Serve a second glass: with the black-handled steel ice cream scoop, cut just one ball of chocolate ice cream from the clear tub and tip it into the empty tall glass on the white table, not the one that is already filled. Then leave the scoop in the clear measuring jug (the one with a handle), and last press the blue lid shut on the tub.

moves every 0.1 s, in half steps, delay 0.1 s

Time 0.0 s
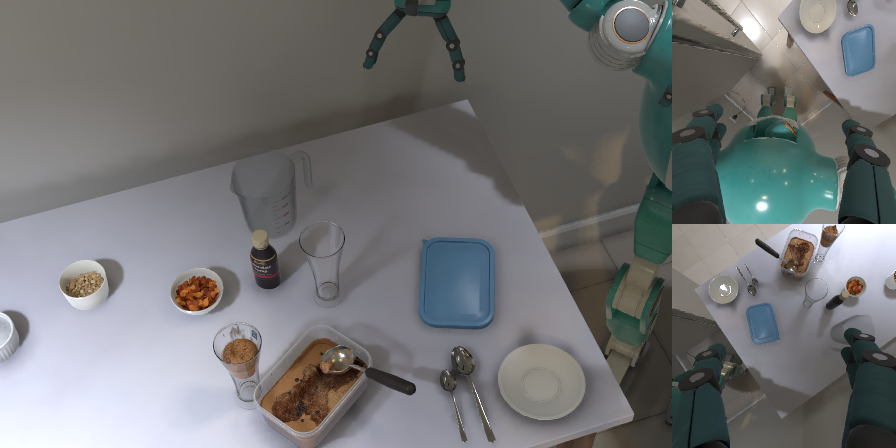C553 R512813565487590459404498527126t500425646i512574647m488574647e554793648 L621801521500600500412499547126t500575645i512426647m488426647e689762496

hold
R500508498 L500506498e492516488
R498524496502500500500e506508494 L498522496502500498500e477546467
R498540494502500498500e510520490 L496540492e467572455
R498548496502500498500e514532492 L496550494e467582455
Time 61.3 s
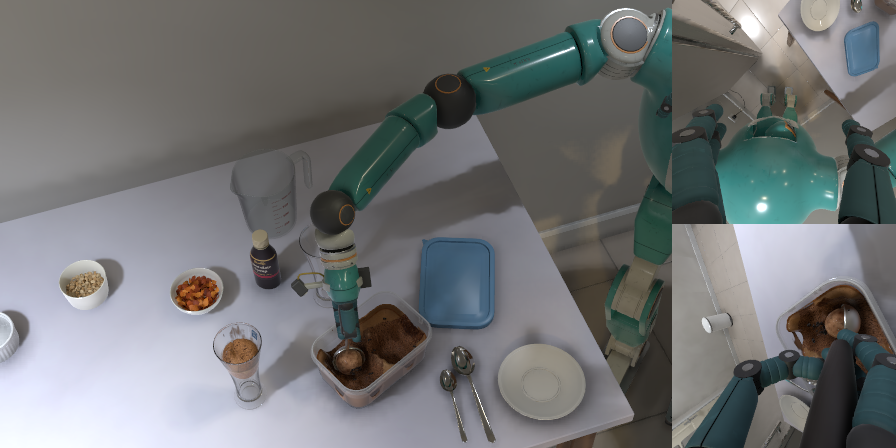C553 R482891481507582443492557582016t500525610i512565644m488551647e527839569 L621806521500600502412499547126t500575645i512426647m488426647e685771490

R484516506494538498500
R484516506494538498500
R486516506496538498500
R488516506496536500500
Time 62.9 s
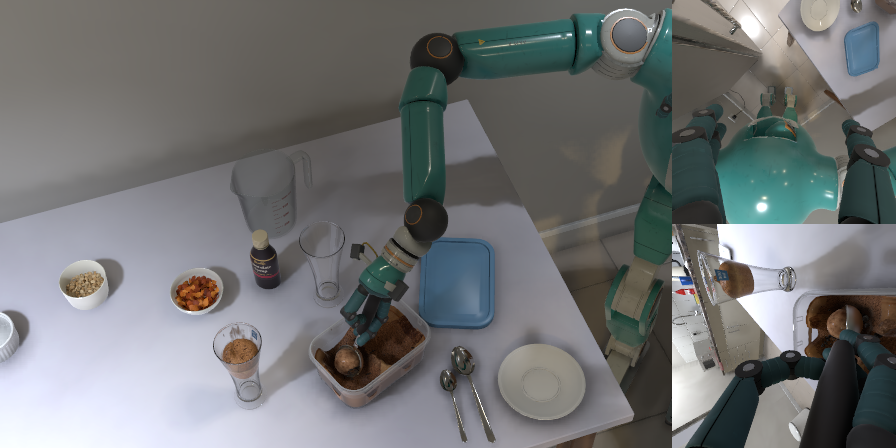C553 R479889487439563451549578540017t500526610i512567643m488552646e523831587 L621806520500600502412500547126t500575645i512426647m488426647e685771490

R510452512
R516440512500506498500
R522446519504506494500e502464516
R535462533506508488500
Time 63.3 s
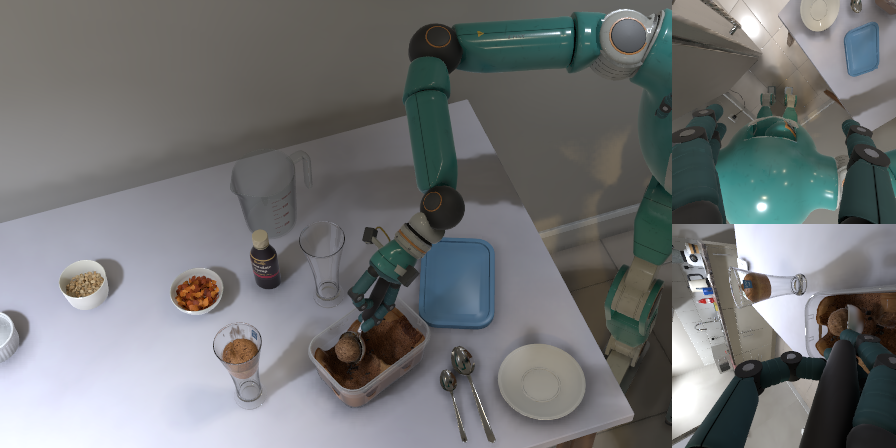C553 R483879490433557453547582532017t500527609i512568643m488553646e523829591 L620806520500600502412500547126t500575645i512426647m488426647e685771490

R541480547506508484500
R543494547506508482500
R537498541506508484500
R523500523
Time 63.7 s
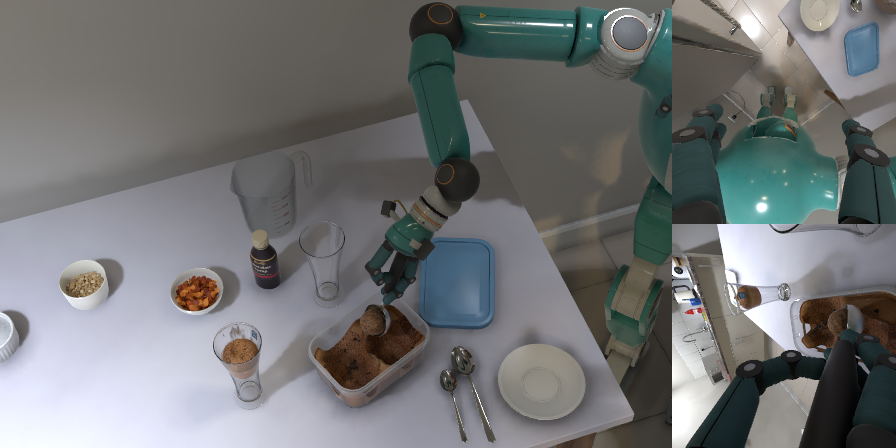C553 R491875500437566459558575532017t500526610i512568643m488553646e523823597 L620806520500600502412500547126t500575645i512426647m488426647e685771490

hold
R500502500
hold
R502498500
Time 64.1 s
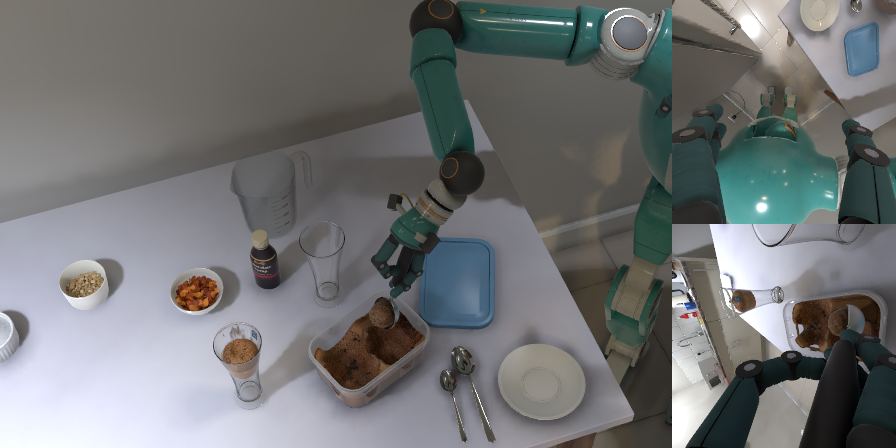C553 R493875502438567460560574532017t500527609i512568643m488553646e524822599 L620806520500600502412500547126t500575645i512426647m488426647e685771490

R512482506494498510500
R524462513489498524500
R530450517485498530500
R530442519485498530500
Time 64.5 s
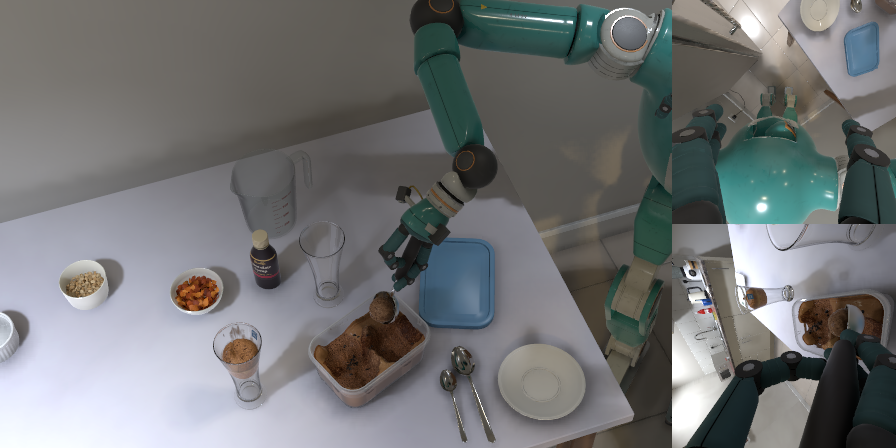C553 R496869504431557456550582528017t500526609i512568643m488553646e524821602 L620806520500600502412500547126t500575645i512426647m488426647e685771490

R522434521487504528500
R511426526489510526500
R501424530490514520500
R493426534490518516500
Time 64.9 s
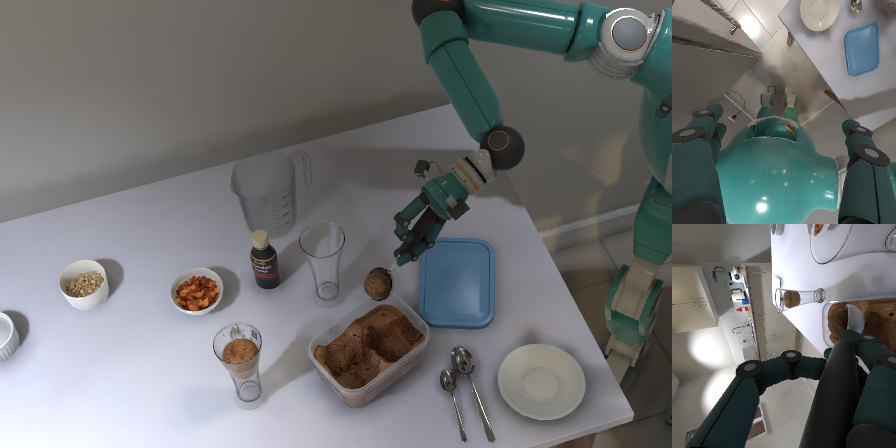C553 R500854509420537454533593518017t500526610i512568643m488553646e525818606 L620806520500600502412500547126t500575645i512426647m488426647e685771490

R479440544492518514500
R467458553494516512500
R457480557496514508500
R453492557498512506500
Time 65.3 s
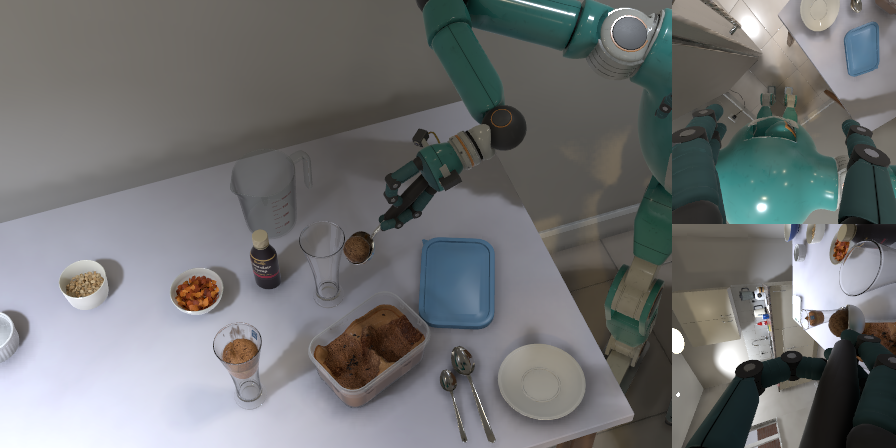C553 R494842520411527463526596509017t500527609i512568643m488554646e527815612 L620806520500600502412500547126t500575645i512426647m488426647e685771490

R451500557500512504500
R453504555500512504500
R455504551498510504500
R461502543498508504500
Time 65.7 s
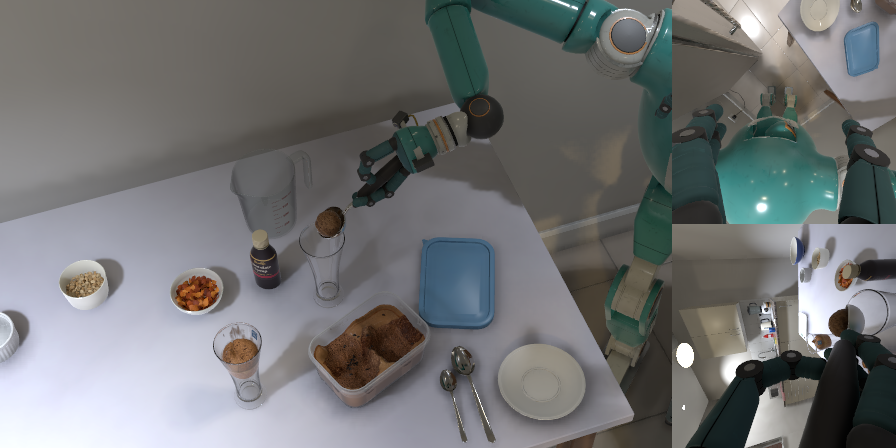C553 R483842532407523470523597506017t500526610i512568643m488553646e530811621 L620806520500600502412500547126t500575645i512426647m488426647e685771490

R479500526
R494498508500502500500
R500500500
hold
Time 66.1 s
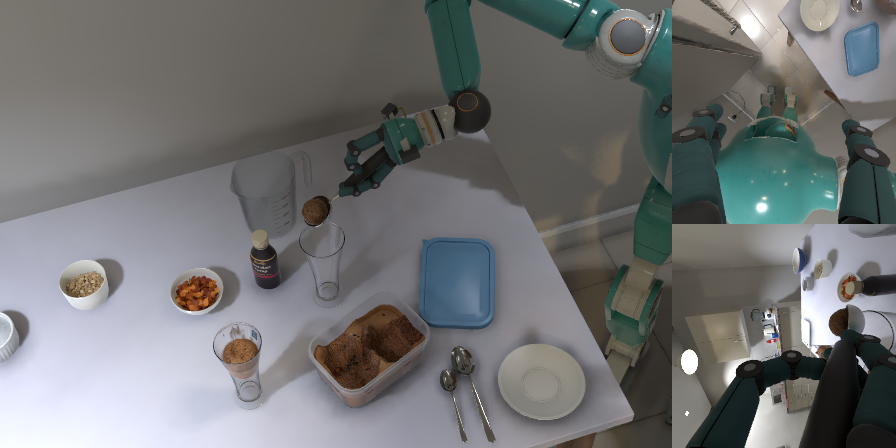C553 R479842537406522473522597504017t500527609i512568643m488554646e533809625 L620806520500600502412500547126t500575645i512426647m488426647e685771490

R502502498502500500500
R504506492512492504500
R506510486522484507500
R508512484528482509500
